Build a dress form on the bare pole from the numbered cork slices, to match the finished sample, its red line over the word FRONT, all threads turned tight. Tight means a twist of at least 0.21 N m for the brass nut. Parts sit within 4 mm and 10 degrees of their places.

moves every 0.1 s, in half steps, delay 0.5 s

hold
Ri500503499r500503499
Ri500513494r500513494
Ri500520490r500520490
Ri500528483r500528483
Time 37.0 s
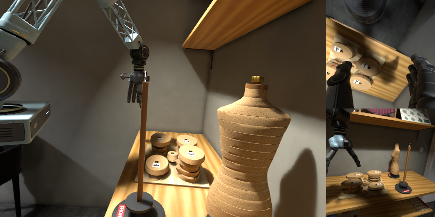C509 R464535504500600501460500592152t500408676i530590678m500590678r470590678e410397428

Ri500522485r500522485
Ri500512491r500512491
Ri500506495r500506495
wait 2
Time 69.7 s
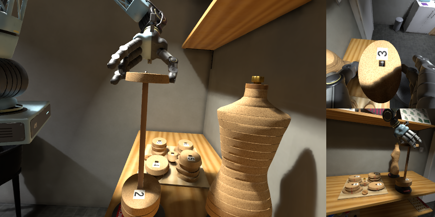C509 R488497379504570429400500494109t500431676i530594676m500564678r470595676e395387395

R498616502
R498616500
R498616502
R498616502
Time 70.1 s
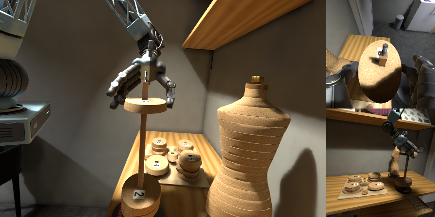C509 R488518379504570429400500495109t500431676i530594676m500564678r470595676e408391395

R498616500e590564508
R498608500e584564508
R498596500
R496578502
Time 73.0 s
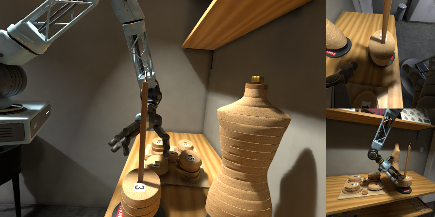C509 R489567410504571430400501496125t500424676i530624657m500572678r470624657e450419414

R520516577500504498500
R515520557e519540529
R509516528
hold
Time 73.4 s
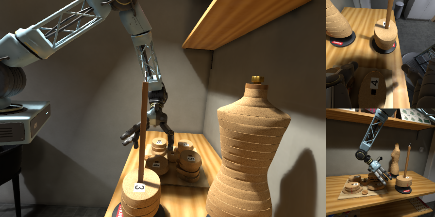C509 R494569431500571429400500500121t500425676i530624657m500570679r470624658e455428425

hold
R500498500
hold
R500520500
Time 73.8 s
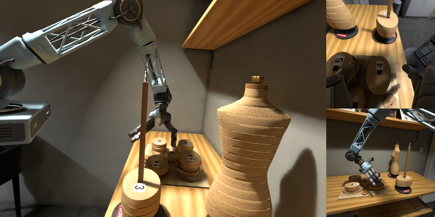C509 R499572448498571429400501504122t500426676i530624658m500572678r470623658e459437433

R500558498
R502586496
R502588498
R500572498t500501500m500498501r500501499
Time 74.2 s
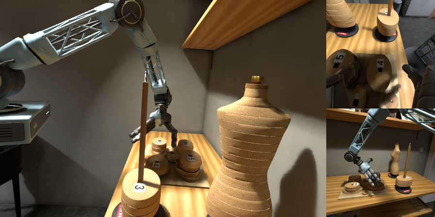C509 R499573449499571429400502504122t500426676i530624658m500572678r470623658e459438434

R500558498t500505500i500499501m500492501r500499500
R500540500t500503500i500501499m500497500r500502498
R500522500t500506500m500495500
R500508500t500507500m500497500
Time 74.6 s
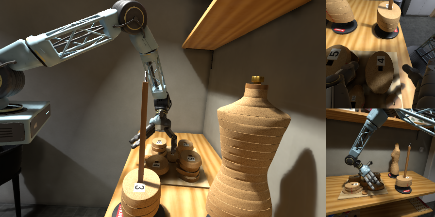C509 R499583449498571429400501504122t500426676i530624658m500572678r470623658e463444437

R500502500t500509500m500496500
Rm500496500
Rt500495500m500496500
Rt500502500i500500499m500490500r500501499
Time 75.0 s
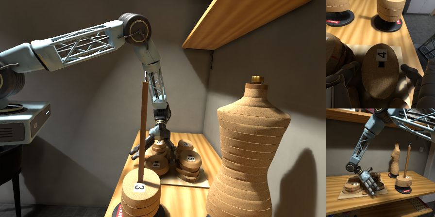C509 R500595448498570429400501504114t500429676i530623658m500567679r470620661e467453440

Rt500515501i500497502m500473499r500498501
Rt500529499i500494505m500460495r500495504
Ri500494505r500493506
Rt500528498i500495504r500494504
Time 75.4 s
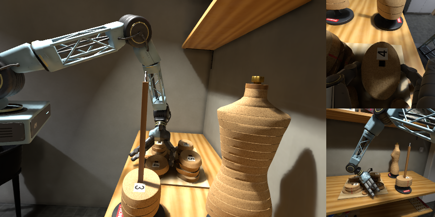C509 R500597449499571429400502503106t500435676i530623658m500564678r470622659e467454440

R500496498t500524499i500495503m500466496r500495503
R500478498t500521499i500496503m500470497r500496503
R500452498t500518500i500497502m500474498r500492505
R500420496t500516500i500495503m500477499r500493504e479444473
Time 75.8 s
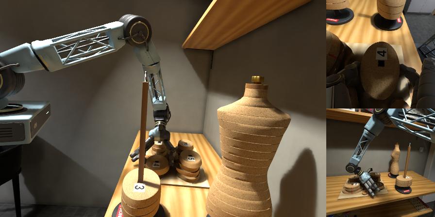C509 R500596449499571429400502503102t500434676i530616664m500560678r470617664e467454440

R499400488500498502500t500514500i500498501m500480499r500497501e472428465
R497390476t500513500i500498501m500481499r500497501e464418458
R494388466i500497502m500482499r500495502e456416456
R492390460498500500500t500512500i500496502r500493503e452418452
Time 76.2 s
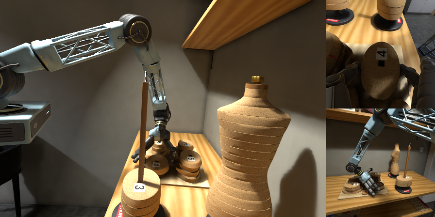C509 R500595448499571429400502503102t500435676i530610669m500560678r470610669e466453440

R492392456498498500500m500482500r500494503
R494392454r500495502
R494392454i500497501
R494392456498498500500t500513500i500496502m500480499
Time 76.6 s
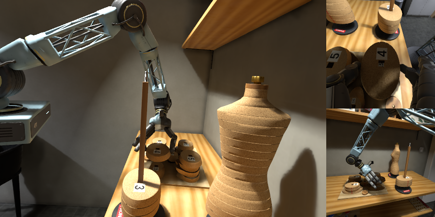C509 R499577446499571430400501502102t500435676i530606671m500561678r470604672e460439433

R492392456t500518500m500472498r500501500
R492392456t500528499i500497501m500458495
R494392454500500502500t500531498m500455493
R494392456500498502500t500531498i500497501m500454493
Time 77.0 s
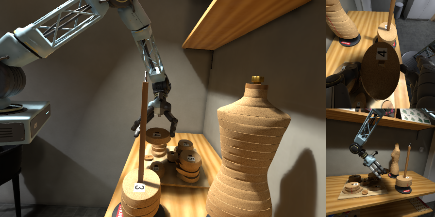C509 R498555437501571430400502501103t500435676i530602673m500561678r470596676e450422423

R494392456r500499500
R492392456498498500500i500498501
R492394452
R491398446498498500500
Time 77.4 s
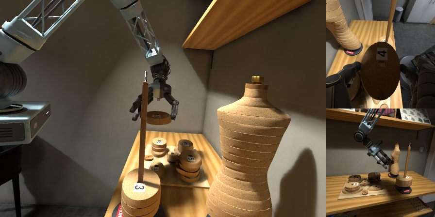C509 R496533428502571430400502499102t500436676i530598675m500561678r470596676e436408414

R491404438
R487416423
R486432409498498500500
R483454397
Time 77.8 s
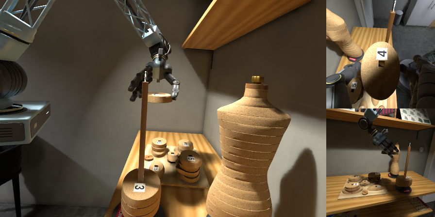C509 R495511419503571430400501498101t500436676i530596676m500561678r470595676e420397406

R483470395
R484486407
R487496425500500500500
R492500458
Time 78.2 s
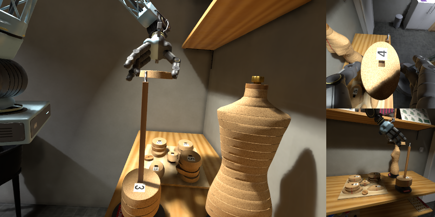C509 R492491406504571430400501496101t500436676i530595676m500561678r470595676e404390400

hold
hold
hold
hold
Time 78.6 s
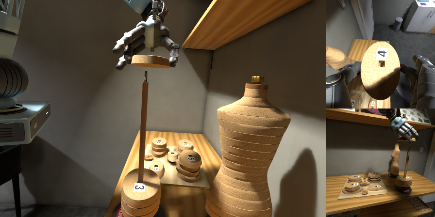C509 R489485386504571430400501495101t500436676i530595676m500561678r470595676e390386396

R500522494
R500544490
R500556490
R500552496
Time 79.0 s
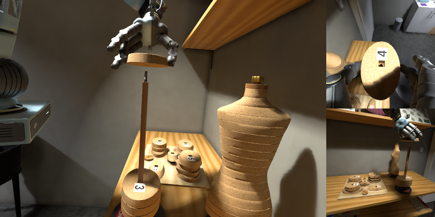C509 R488485381504571430400501495101t500436676i530595676m500561678r470595676e388385395

R500550502
R500556502
R500576500
R498598500e564518495
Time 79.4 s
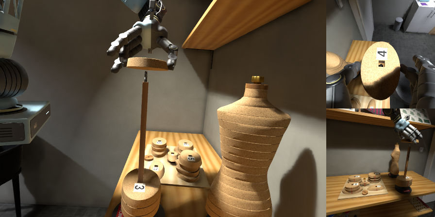C509 R488489380504571430400501495101t500436676i530595676m500561678r470595676e390386395

R498610502
R500612502
R498612502
R498612502
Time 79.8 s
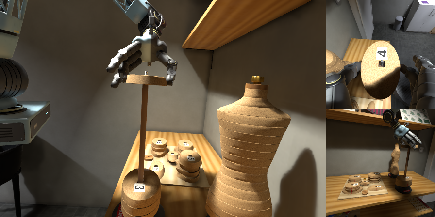C509 R488500379504571429400501495101t500436676i530595676m500561678r470595676e396387395

R500612502
R498610502
R498612502
R498610502
